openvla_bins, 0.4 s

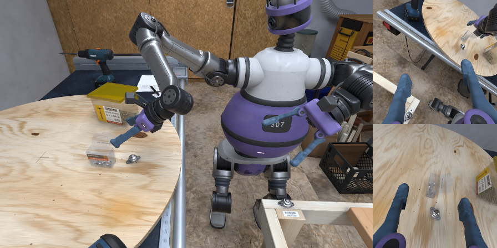R -193 23 657, -81 41 43, 16 -55 82, 100. L 232 44 524, -78 57 27, -52 -82 23, 100. Camera 557, -1 -83 -56

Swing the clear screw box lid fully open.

done
